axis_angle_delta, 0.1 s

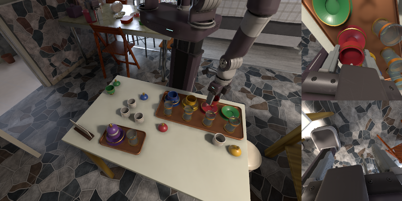R 277 -472 1100, 0 0 -100, 0 -100 0, 94. L 176 411 890, -1 -1 -100, 98 -21 0, 55. Base. Camera 732 551 1433, -44 -50 -74, -72 69 -4

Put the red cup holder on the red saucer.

right position: 0.1 -0.1 0.0; rotation: 0.66 0.75 0.00 0.1
left position: 0.0 0.0 -0.5; rotation: 0.29 -0.37 0.88 0.8; gripper: 4.6
base: 0.0 0.0 0.0
